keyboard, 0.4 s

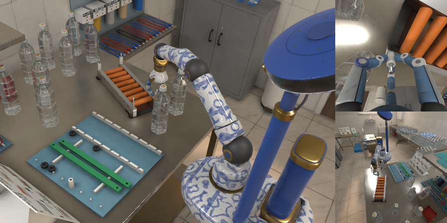R 45 1107 1393, -2 100 -3, -43 2 90, 17, tips 0 -17 146, 15 8 146, -13 8 146. Base. Camera 1200, 6 66 75, 100 -9 0

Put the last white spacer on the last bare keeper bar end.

> a1 r48 s2 q1 z17 thumb 0 -10 1 index 7 4 0 middle -7 5 1
